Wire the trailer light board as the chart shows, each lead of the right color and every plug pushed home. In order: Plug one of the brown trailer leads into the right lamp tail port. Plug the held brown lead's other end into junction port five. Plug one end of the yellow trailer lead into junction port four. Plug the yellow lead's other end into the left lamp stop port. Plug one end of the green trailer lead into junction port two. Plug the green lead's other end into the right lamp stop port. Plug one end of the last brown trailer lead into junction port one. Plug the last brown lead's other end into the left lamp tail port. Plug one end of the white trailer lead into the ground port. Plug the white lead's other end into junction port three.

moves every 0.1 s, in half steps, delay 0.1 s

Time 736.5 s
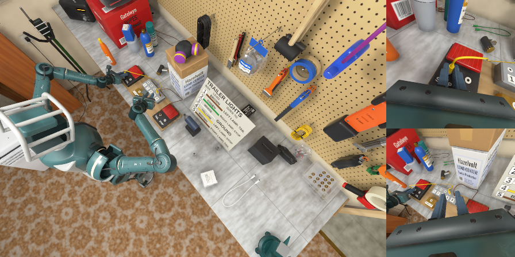C571 R440748388517558580598500480022e471709280 L378801462549553569582500442011e286735417

L501516496
R500500500 L501520496
L499520496
hold
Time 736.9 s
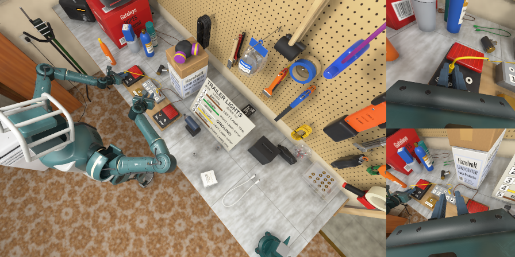C571 R440748387517558580598500480022e471709280 L378802462549551570582500443011e286736417

hold
L501518496
L501520496
hold
L501518496
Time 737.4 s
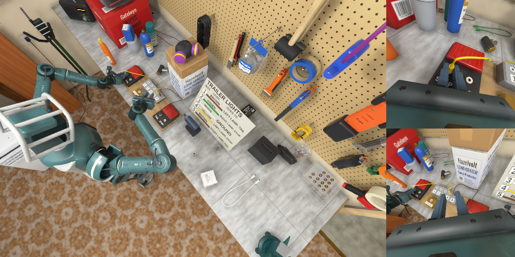C571 R440748387517558580598500480022e471709280 L378802462549551570582500443011e286737418

hold
L501518496
hold
L501520496
hold
L501522496
hold
L501524496
hold
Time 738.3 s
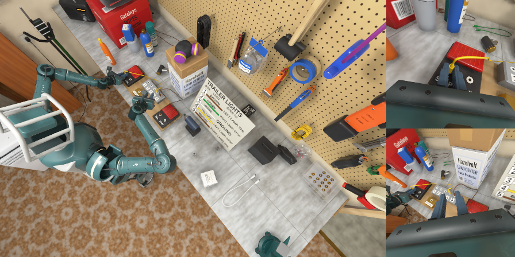C571 R440748387517558580598500480022e471709280 L378803462549551571582500443011e286737418

hold
L500510498498502502500
L500498500500500500500
L500496500
hold
